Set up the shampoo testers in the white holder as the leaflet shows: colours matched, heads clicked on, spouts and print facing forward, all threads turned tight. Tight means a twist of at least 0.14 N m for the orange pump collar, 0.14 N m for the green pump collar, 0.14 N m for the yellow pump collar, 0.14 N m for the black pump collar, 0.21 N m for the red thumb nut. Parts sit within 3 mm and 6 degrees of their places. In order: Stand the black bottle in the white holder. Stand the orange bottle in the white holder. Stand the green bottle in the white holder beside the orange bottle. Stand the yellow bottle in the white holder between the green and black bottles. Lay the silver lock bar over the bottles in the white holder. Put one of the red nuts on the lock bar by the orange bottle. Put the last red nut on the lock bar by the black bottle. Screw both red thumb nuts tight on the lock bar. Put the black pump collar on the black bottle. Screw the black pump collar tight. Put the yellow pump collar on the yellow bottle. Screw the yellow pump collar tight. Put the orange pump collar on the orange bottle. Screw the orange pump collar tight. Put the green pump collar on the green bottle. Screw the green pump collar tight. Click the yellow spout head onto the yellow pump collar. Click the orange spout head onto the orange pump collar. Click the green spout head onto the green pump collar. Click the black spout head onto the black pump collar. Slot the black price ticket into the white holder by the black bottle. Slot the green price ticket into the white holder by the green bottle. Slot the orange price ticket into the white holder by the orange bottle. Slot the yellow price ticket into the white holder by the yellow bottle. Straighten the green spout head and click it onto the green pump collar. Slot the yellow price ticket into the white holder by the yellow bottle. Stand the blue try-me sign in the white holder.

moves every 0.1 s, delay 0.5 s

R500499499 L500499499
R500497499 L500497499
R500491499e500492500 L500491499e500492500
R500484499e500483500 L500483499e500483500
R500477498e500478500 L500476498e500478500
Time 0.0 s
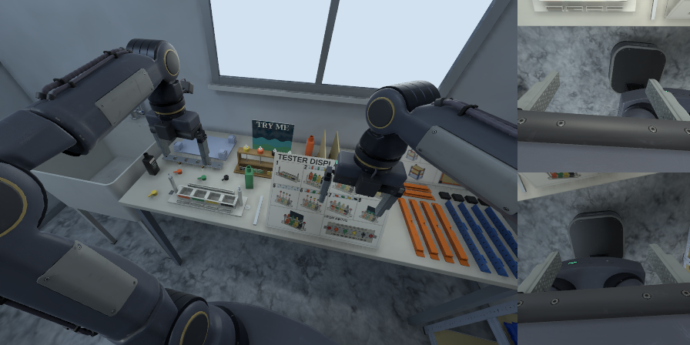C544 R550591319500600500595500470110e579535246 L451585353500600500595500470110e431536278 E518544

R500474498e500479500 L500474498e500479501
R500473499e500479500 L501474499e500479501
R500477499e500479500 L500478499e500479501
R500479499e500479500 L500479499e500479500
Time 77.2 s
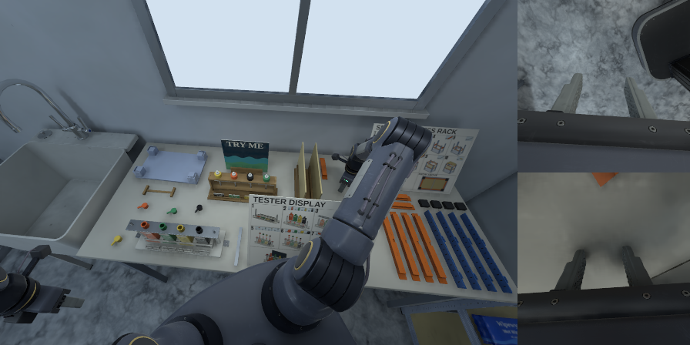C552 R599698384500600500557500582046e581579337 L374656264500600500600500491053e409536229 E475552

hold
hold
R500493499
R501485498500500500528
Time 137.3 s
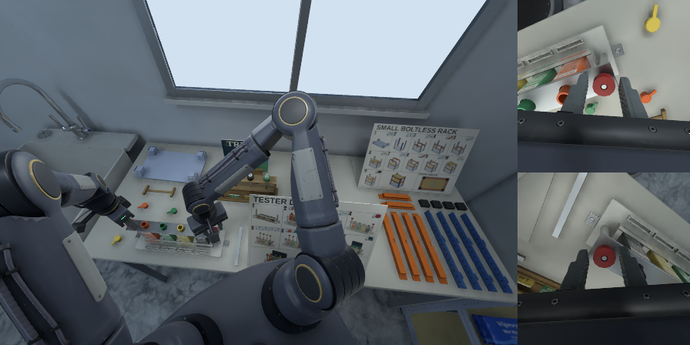C552 R460669317500600500429500429038e521569345 L384669324500600500405500531038e421552285 E475552

R500499499500489501500 L501499499500488500500
hold
R501499499500500500500
hold
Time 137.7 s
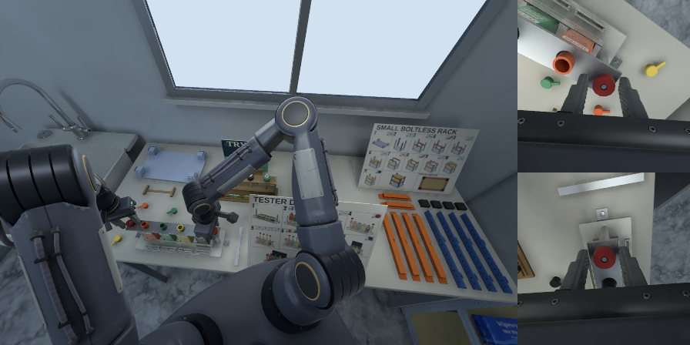C552 R460669317501600500504500400038e522575348 L384669324500600500414500449038e429555291 E475552

R500500499500500500480 L500500499500501500480
R500500499
hold
hold
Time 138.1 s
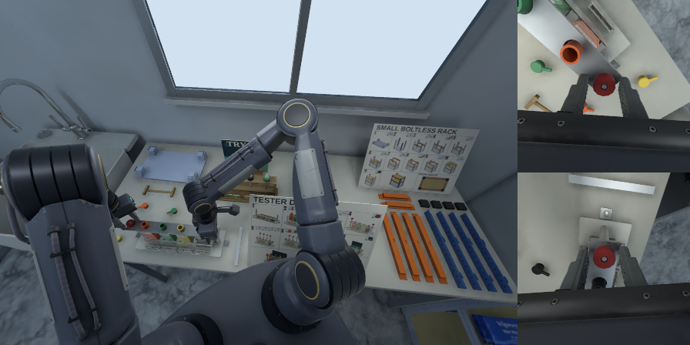C552 R460669317500600500514500401038e523576349 L385669324500600500420500440038e431555291 E475552

hold
hold
R501500500501508500500 L501499499500507500500
R501500500501530500500 L501499499500529500500
R501500500500550500500 L501500499500550500500
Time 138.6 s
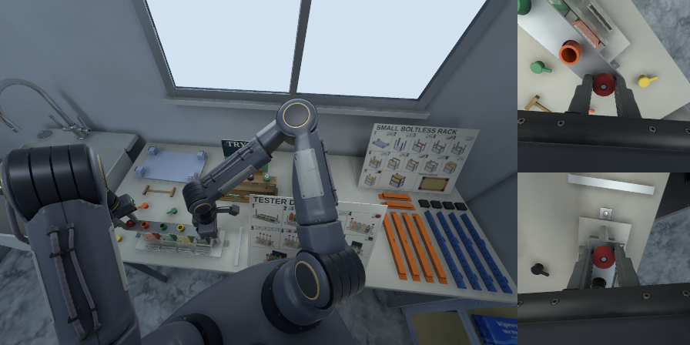C552 R460669317500600499514499401026e523576349 L384669324500600500419500441027e430555292 E475552

R501500500500560500500e496489493 L501500499500560500500
R501500500501561500500 L501500499500561500500
R501500500501561499500 L501500499500561500500
R501500500500562499500 L501500499500562500500
R501500500500563500500e494488490 L501500499500562500500
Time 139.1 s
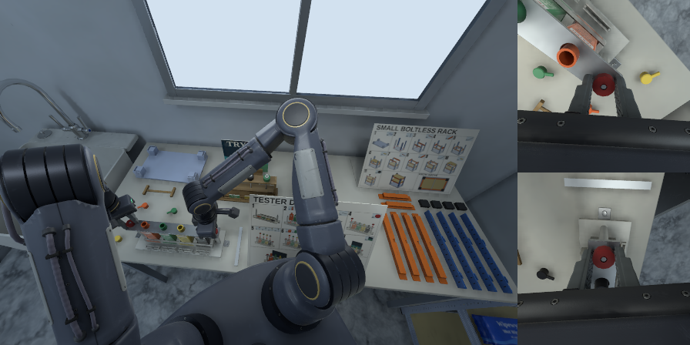C552 R460669317500600499475499403026e522573347 L384669324500600500403500476027e427554289 E475552

R501500501501561500500 L501500499500561500500
R501500501501562500500 L501500499500561500500
R501500501501562499500 L501500499500561500500
R501500501500561499500 L501500499500560499500
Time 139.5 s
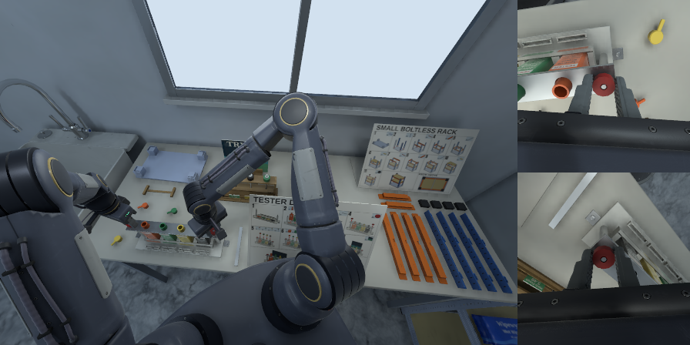C552 R460669317500600500415500448026e520567343 L384669324500600500414500551027e418552284 E475552

R501500500500562500500e492488487 L501500499500561499500
R501500500501561500500 L501500499500561500500
R501500500501562499500 L501500499500562500500
R501500500501561499500 L501500499500561500500
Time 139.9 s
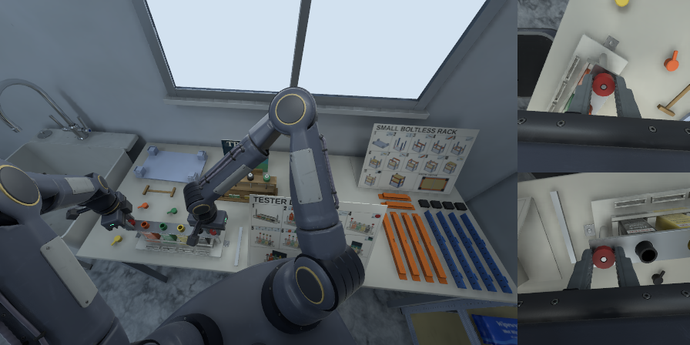C552 R460669317500600500406500534026e517561338 L384669324499600500485500599027e410552279 E475552

R501500500500561500500 L501500499500561500500
R501500500500561500500e492490485 L501500499500560500500
R501500500501562500500 L501500499500562500500
R501500500501561500500 L501500499500561500500
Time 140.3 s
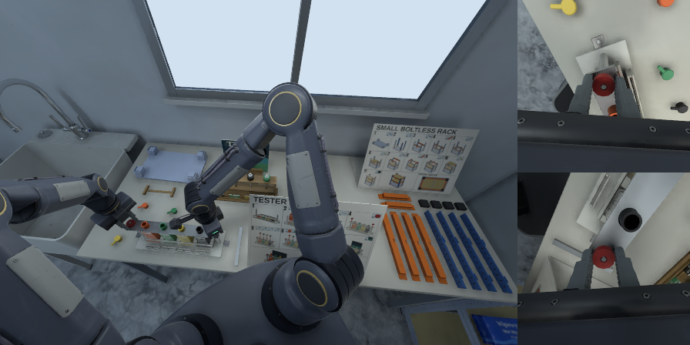C552 R460669317500600500478500597026e513555332 L384669324500600500575500566027e402553274 E475552

R501500500501561500500 L501500499500561500500
R501500500500561500500 L501500499500561500500
R501500500500561500500e489493482 L500500499500561500500
R501500500501562500500 L500500499500562500500
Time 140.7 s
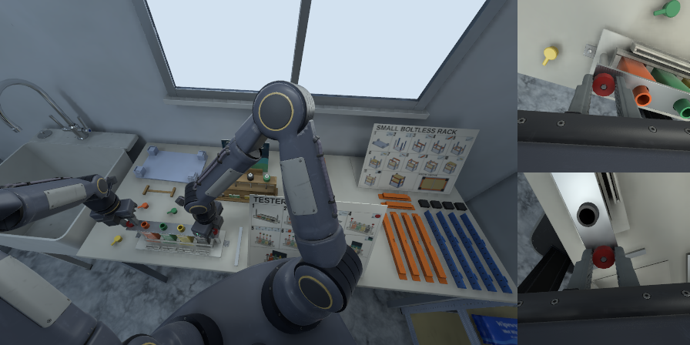C552 R460669317500600499553500585026e510550325 L384669324500600500600500494027e396556269 E475552

R501500500501561500500 L500500499500561500500
R501500500500562500500 L500500499500562500500
R501500500500560500500e488497481 L500500499500560501500
R501500500500560499500 L500500499500560501500
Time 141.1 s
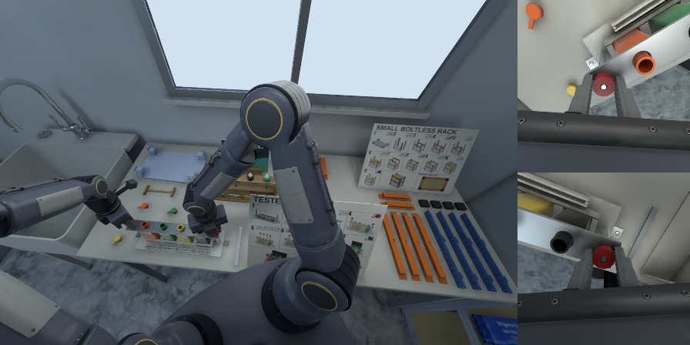C552 R460669317500600499599500512026e505546316 L385669324500600500558500418027e390559265 E475552

R501500500501560499500 L500500499500561500500
R501500500501560500500 L500500499500561500500
R500500500501554500500e480500469 L500500499500553500500
R500500500501532500500 L500500499500532500500
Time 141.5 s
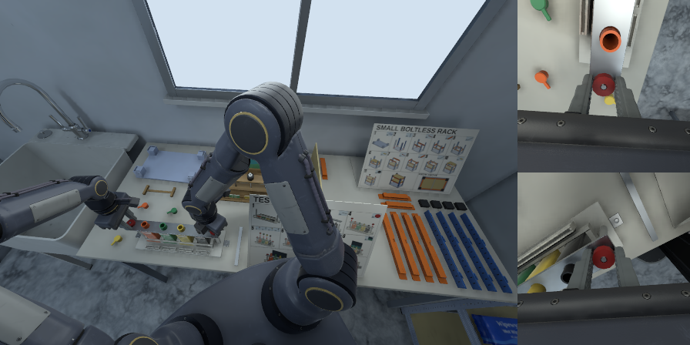C552 R460669318500600499572500430026e500544307 L385669324500600500472500404027e384563262 E475552

R500500500501510500490
hold
hold
hold
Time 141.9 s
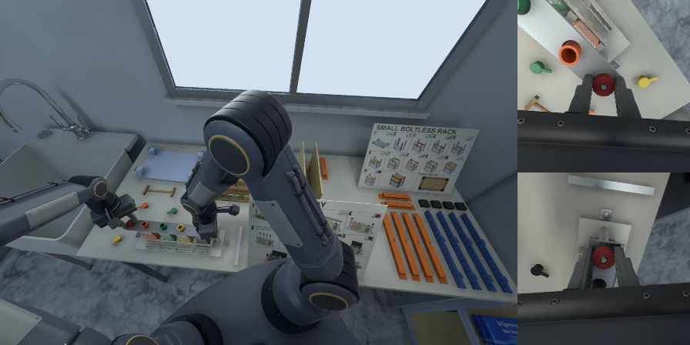C552 R460669317500600499493499400026e494543297 L384669324500600500409500459027e380567259 E475552

hold
hold
hold
R501499499500500500500 L501499499500500500500
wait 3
R501499499500500500500 L501499499500500500500
hold
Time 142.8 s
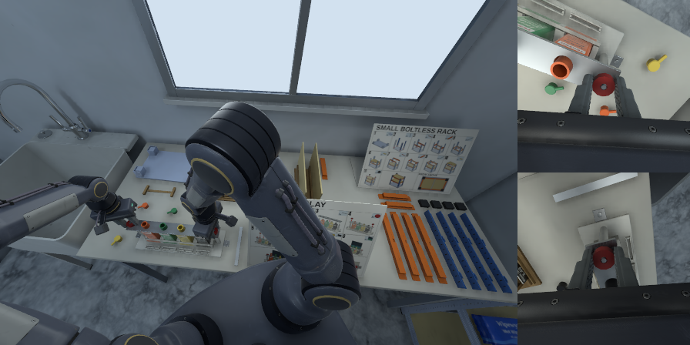C552 R460670317500600499474500403025e492543294 L384670324500600500403500477027e379567259 E475552

hold
hold
R501499499500500500513 L501499499500500500511
hold
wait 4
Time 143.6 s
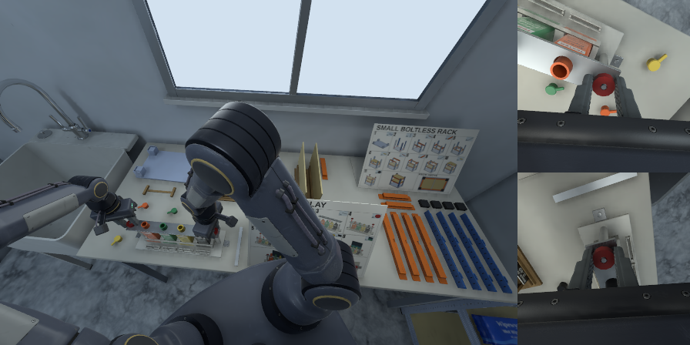C552 R460670317500600499474500404025e492543294 L385670324500600500403500478027e379567259 E475552

R502500500500498500500 L502499500500498500500
R501500500500479501500 L502499500500479500500
R500500500500456501500 L501499500500456500500
R501499501500443500500 L501499501500443500500
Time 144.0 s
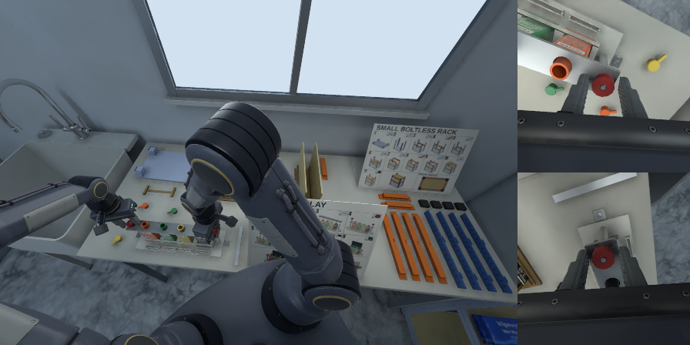C552 R460670317501600499474500404038e493543294 L385670324500600500403500478038e379567259 E475552

R501499501500438500500 L501499500500439501500
R501499500500439500500 L501499499500439501500
R501499499500440501500e514503524 L502499499500440500500
R501499499500441501500 L501499500500440500500
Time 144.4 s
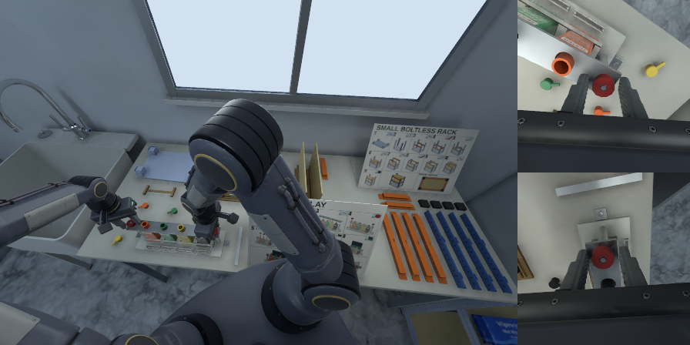C552 R460670317500600499503499400038e494543297 L385670324500600500414500450038e381566260 E475552

R502500500500440500500 L501499500500439500500
R502500500500439500500 L501499500500438500500
R501499499500439500500 L502499499500439500500
R501499499500439500500e513509524 L501498499500439500500
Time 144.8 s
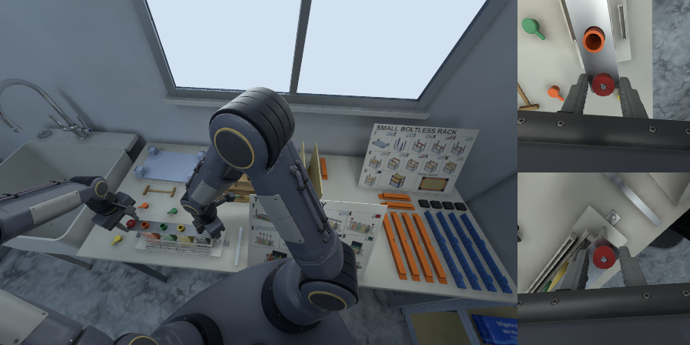C552 R460669317500600500586500449038e499544306 L385670324500600500495500400038e386561263 E475552

R501500499500439500500 L501498499500439500500
R501500500500440500500 L501499500500440500500
R501500499500439500500 L501499500500439500500
R501500499500440500500 L501499499500439500500
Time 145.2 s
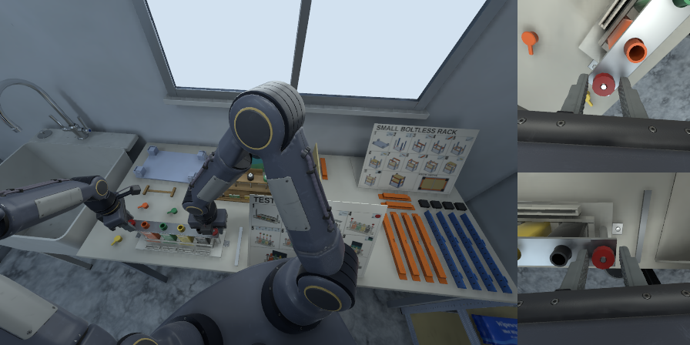C552 R460669317500600500594500535038e504546315 L385670324500600500575500434038e392558267 E475552

R501500499500440500500 L501499499500439500500
R501499500500440500500 L501500499499440500500
R501499500500440500500 L501499500500440500500
R501500499500439500500e510516519 L501499500500439500500
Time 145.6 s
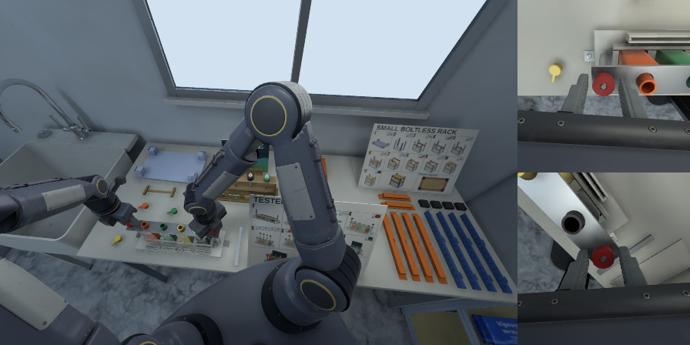C552 R460670317500600500543500590038e509550324 L385670324500600500600500504038e398555271 E475552

R501500499500440500500 L501499499500440500500
R501500499500439500500 L501500499500439500500e515500511
R500499499500439500500 L501499499500440500500
R501499499500439500500 L501499499500439500500
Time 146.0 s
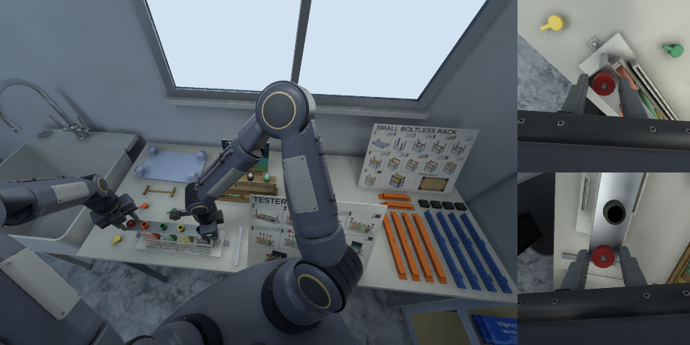C552 R460670317500600500458500591038e513555331 L384670324500600500559500580038e405553275 E475552

R501500500500439500500 L501499499500439500500
R501500500500439500500 L501499499500439500500
R500500499500440500500e506517513 L501500499500441500500
R500499499500439500500 L501499500500439500500
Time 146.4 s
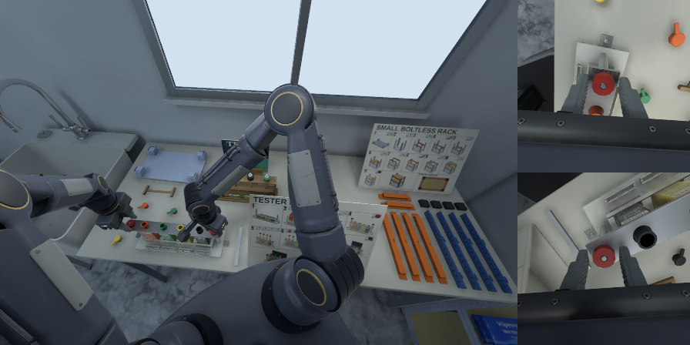C552 R460669317500600500403500525038e517561338 L385670324500600500476500597038e412552280 E475552

R501500499500440500500 L501499500500440500500
R501500499500439501500 L501499499500440501500
R501500499500440500500 L500500499500441501500
R501499500500458500500e504512508 L501500499500458500500
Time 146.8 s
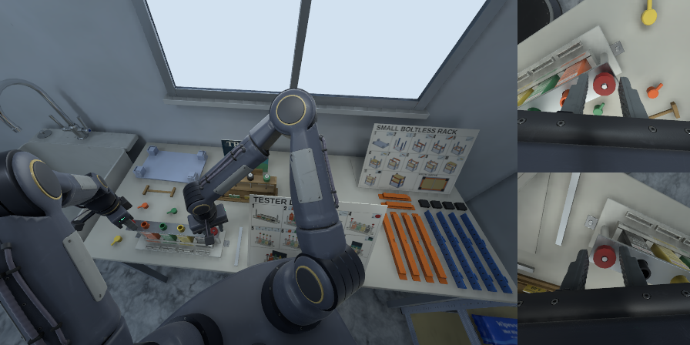C552 R460669317500600500419500441038e519567343 L385669324500600500410500543038e421553285 E475552

R500499499500483500500
R500500499500497500500 L500499499500497500500
hold
hold
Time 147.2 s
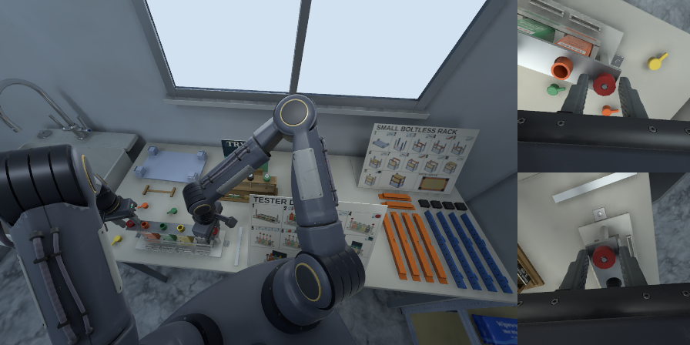C552 R460669317500600500493500400038e521572347 L385669324500600500409500459038e430555291 E475552

R501499499500500500480 L501499499500501500480
hold
hold
hold
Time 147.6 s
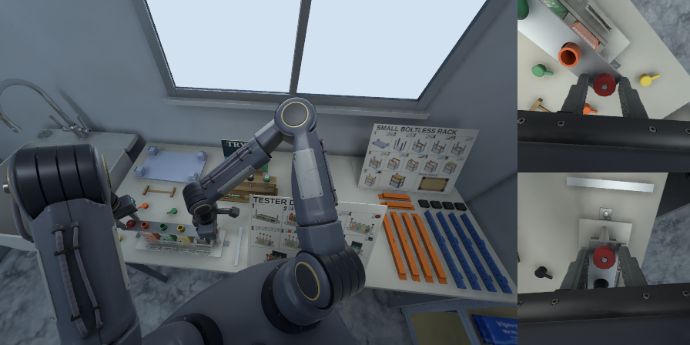C552 R460670317500600500509500400038e522574348 L385670324500600500417500445038e431556292 E475552

hold
L501500500
R500500500500502500500 L501500500500501500500
R500500500500519500500 L501500500500519500500
R500500500500541500500 L501500500500541500490
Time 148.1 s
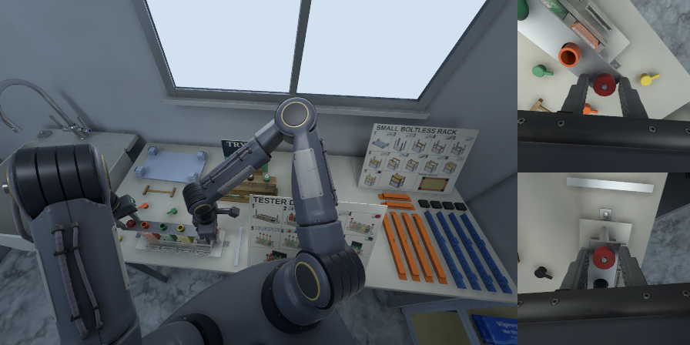C552 R460670317500600500509500400035e522574348 L385670324500600500416500445029e431556292 E475552

R500500500500555500500 L501500500500555500500
R500500500500559500500e496488492 L501501500500559500500
R500500500501558500500 L501501500500558500500
R500500500501560500500 L501501500500559500500
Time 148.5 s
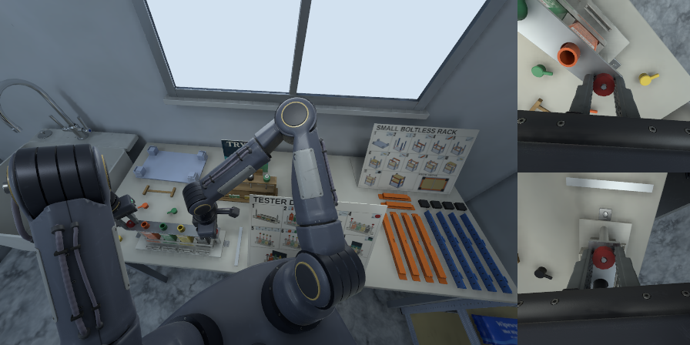C552 R460670317501600500506500400027e521574348 L384670324500600500415500448025e430556292 E475552

R501500501501559500500 L502501500500559499500
R501500501501559500500e495488490 L502501500500559499500
R501500501501559500500 L502501500500559499500
R501500501500559500500 L502501500500559499500
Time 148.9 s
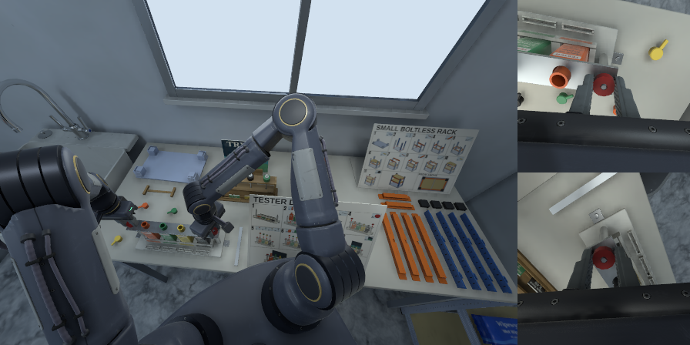C552 R460670317500600499435500424027e520568344 L384670324500600500402500522025e422553287 E475552

R501500501500558500500 L502501499500558499500
R502500501501559499500 L502501499500559499500
R502500501501558499500 L502501499500558500500
R502500501500559499500 L502501499499558500500
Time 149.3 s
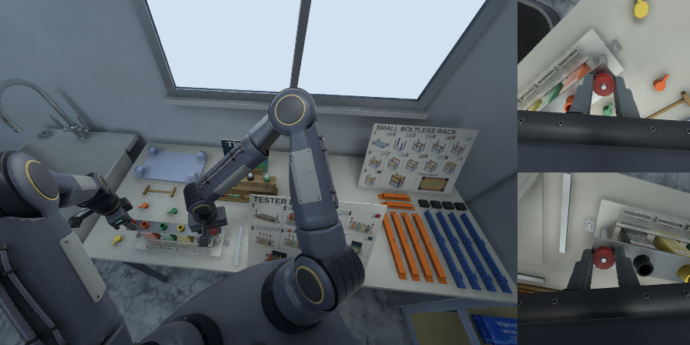C552 R460670317500600500400500510027e517562340 L384670324499600500461500592025e414552282 E475552

R502500501500560500500e492490486 L502501499499559500500
R502500500500559500500 L502501499499559500500
R502500500500558499500 L502501499500558500500
R502500500500559499500 L502501499500559500500
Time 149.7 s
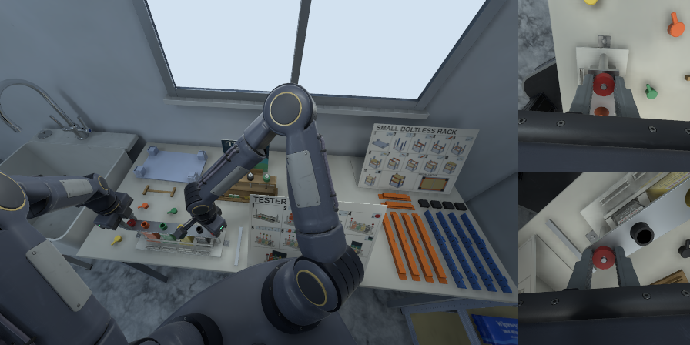C552 R460670317500600500432500573027e514557333 L384670324500600500532500595025e407552277 E475552

R502500500500559499500 L501501499500559500500
R502500500501559500500 L501501499500560500500
R502500499501558500500 L501501499500559500500
R502500499500559500500e489493483 L501501499500560500500
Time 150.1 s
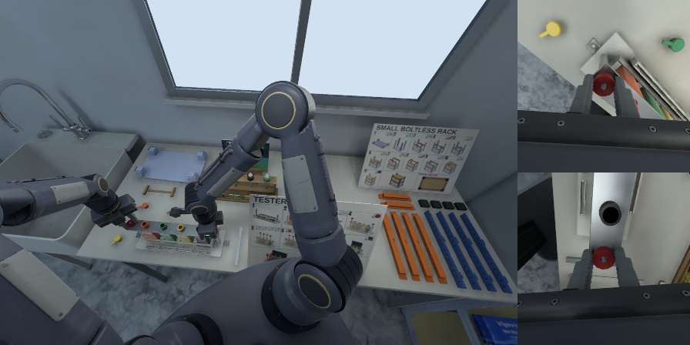C552 R460670317500600500509500600027e511552327 L384670324500600500592500539025e400554272 E475552

R502500499500558499500 L501501499500559500500
R502500499500558499500 L501501499500559500500
R502500499500557500500 L501501499500558500500
R501500499500557500500 L501501499500558501500
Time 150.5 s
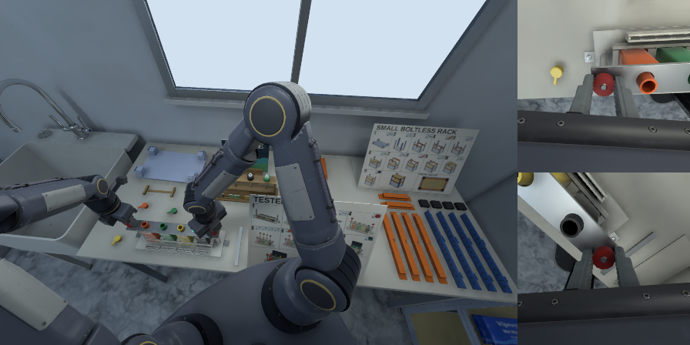C552 R460670318500600500587500550027e506547318 L385670324500600500585500448025e394557268 E475552

R501500499500553500500 L501501499500554501500
R501500499500545500500e491499486 L501501499500546500500e487511493
R501500499500535500500 L501500499500537500500
R501500499500527500500 L501500500500529500500
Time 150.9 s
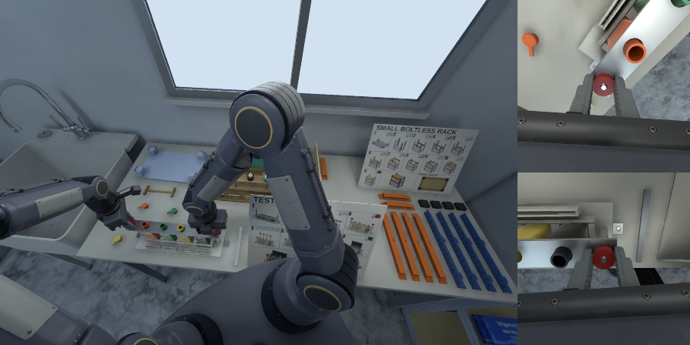C552 R460670318500600500595500469027e501545311 L385670324500600500518500402025e388560265 E475552

R501500499500516500500 L501500500500517500500
L501500500500507500500
hold
hold
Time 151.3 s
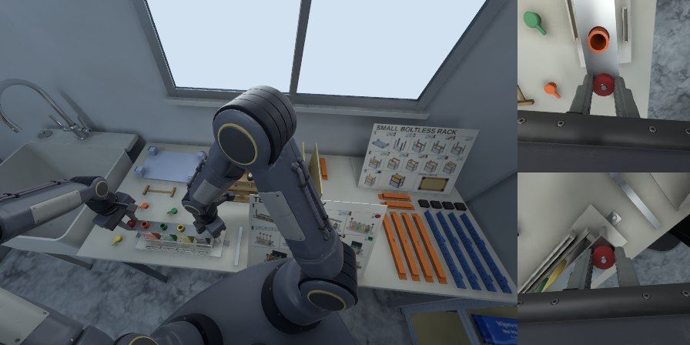C552 R460670318500600500555500417027e498544304 L385670324500600500454500411025e384563262 E475552

R500500499500514500500
R500500499500528500500
R500500499500529500500
R500500500500523500500
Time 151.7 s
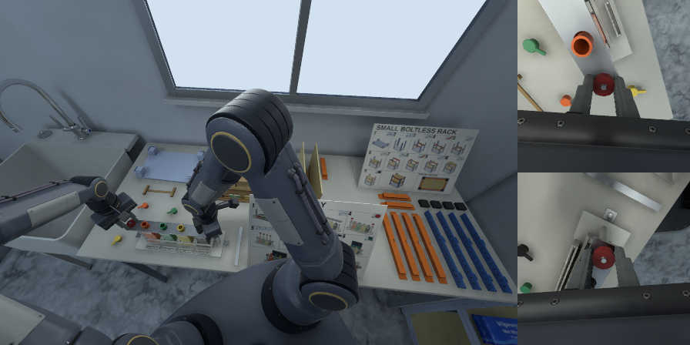C552 R460670318500600500543500410027e497543302 L385670324500600500442500419025e383564261 E475552

R501500500500512500500
R502500500500505500500
hold
hold
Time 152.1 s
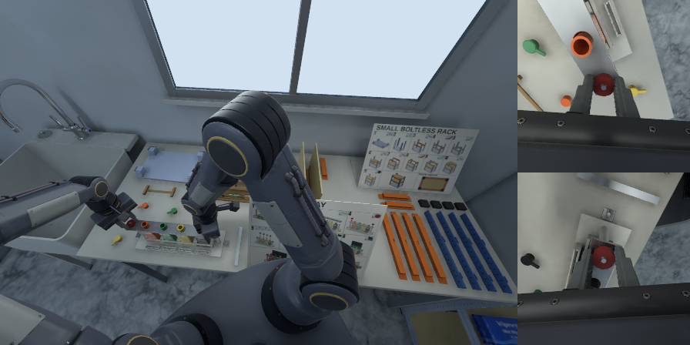C552 R460670317500600500519500402027e495543299 L385670324500600500441500419025e383564262 E475552

R501500500500500500512
hold
hold
hold
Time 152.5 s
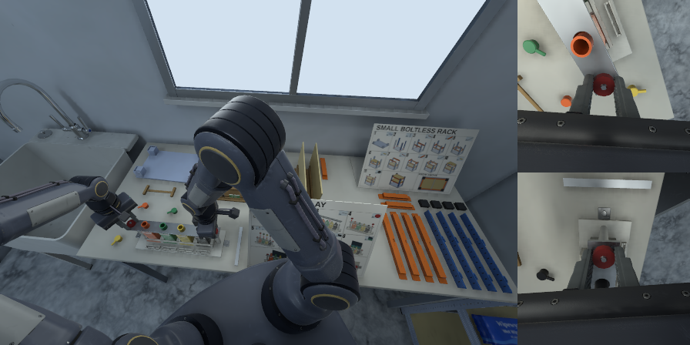C552 R460670318500600500504500400026e494543298 L385670324500600500441500419025e383564262 E475552

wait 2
R501499499500487500500
R502499499500464500500e509500515
R502499500500448500500
R501499500500442500500
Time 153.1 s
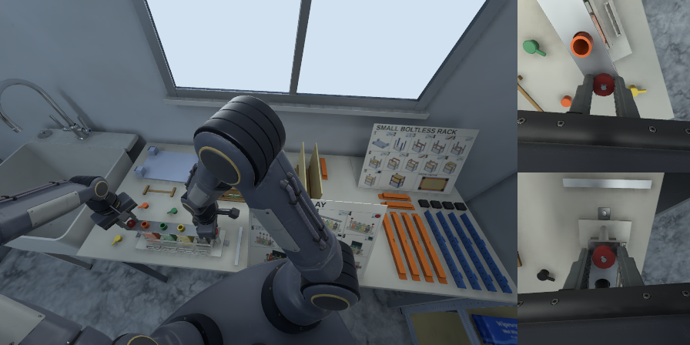C552 R460670318500600500504500400038e494543298 L385670324500600500441500419025e383564262 E475552

R501499499500442500500
R501499500500443500500e513504523
R501500500500442501500
R501500500500441501500
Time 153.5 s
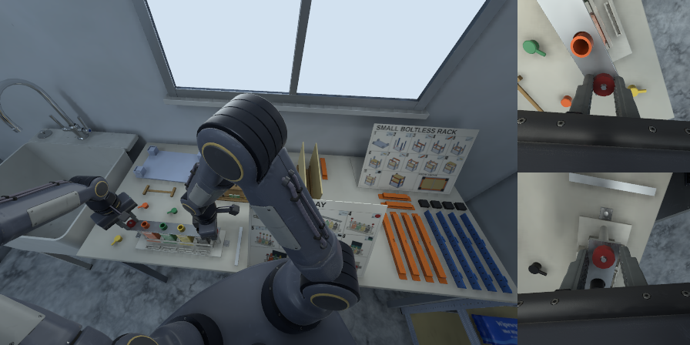C552 R460670318500600500536500407038e497544303 L385670324500600500441500419025e383564262 E475552

R501500499500442500500
R501499499500443499500
R501500499500442500500
R501500500499441500500
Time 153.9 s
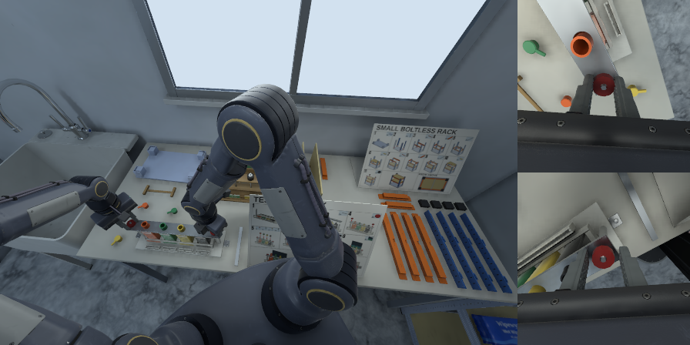C552 R460670318500600500594500465038e502545312 L385670324500600500441500419025e383564262 E475552

R502500500500442500500e512512523
R501499500500441500500
R501499499500441500500
R501500499500442500500
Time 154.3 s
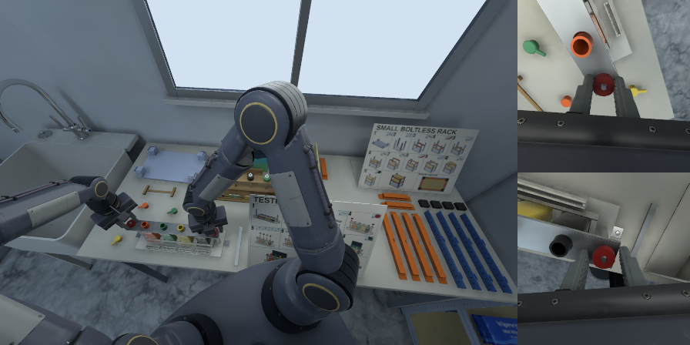C552 R460670318500600500588500547038e506548319 L385670324500600500441500419025e383564262 E475552

R501500499500442500500
R501500499500441500500
R500500500500442500500
R501500500500441500500
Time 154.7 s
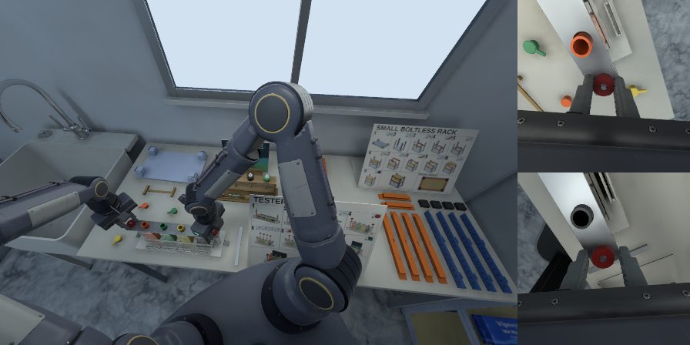C552 R460670318500600500522500597038e511553328 L385670324500600500441500419025e383564261 E475552

R501499500500441500500e509516516
R501499499500442500500
R501500499500443500500
R501500499500441500500
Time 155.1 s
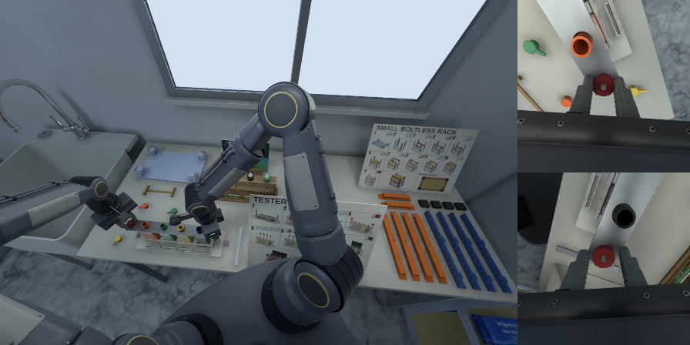C552 R460670317500600500443500582038e514557334 L385670324500600500441500419025e383564261 E475552

R501500499500441500500
R501499500500442500500
R501500499499443500500e507517512
R501500499499442500500
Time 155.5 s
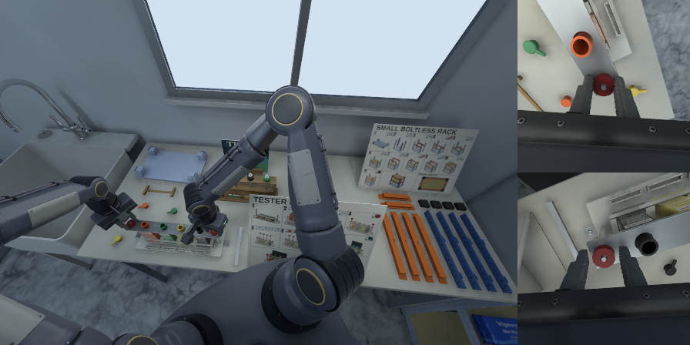C552 R460670317500600500401500511038e518563340 L385670324500600500441500419025e383564261 E475552

R501500500500453500500
R501499500500476501500
hold
R501499499500500500500
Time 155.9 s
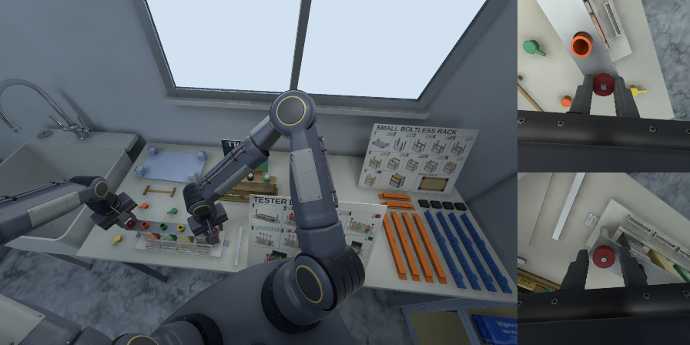C552 R460670318501600500426501433038e520569345 L385670324500600500441500419025e383564261 E475552

hold
R500500499
R500500500500500500480
hold
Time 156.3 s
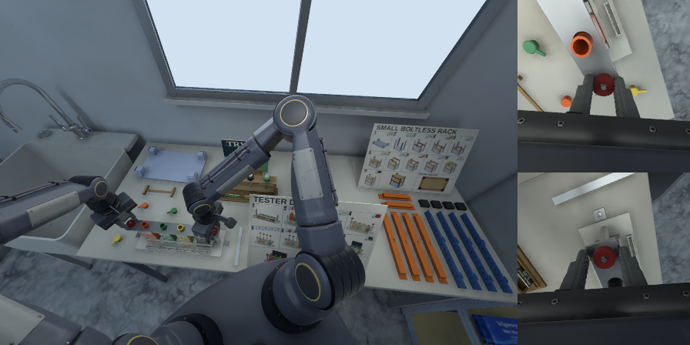C552 R460670318500600500470500405038e522572347 L385670324500600500441500419025e383564261 E475552

hold
hold
hold
hold
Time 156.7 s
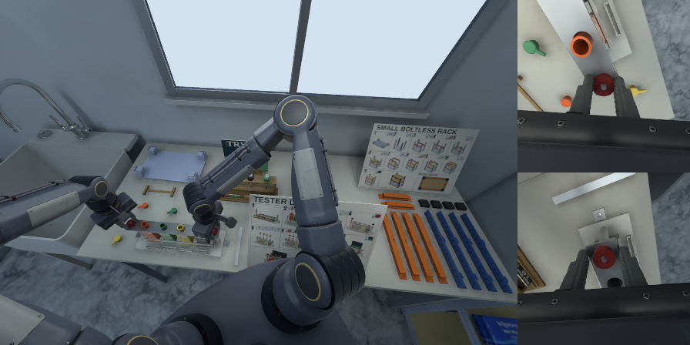C552 R460670317500600500470500405038e521572346 L385670324500600500441500419025e383564261 E475552

R502500500500513500500
R502500500500536500500
R502500500501554500500e496489493
R501499500500482500500 L501499499
